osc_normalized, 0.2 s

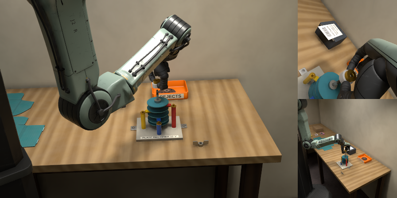R 442 214 1018, 8 2 -100, 16 99 4, 13, tips 23 34 129, 25 77 131, 8 54 76, -13 51 67. Base. Camera -135 -673 1528, 46 76 -47, 84 -54 -5

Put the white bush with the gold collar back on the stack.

[-0.003, 0.000, -0.009, 0.000, 0.000, 0.000, 1.00, 0.000, 0.000, 0.000, 0.000, 0.000, 0.000, 0.000, 0.000, 0.000, 0.000, 0.000, 0.000, 0.000, 0.000, 0.000]
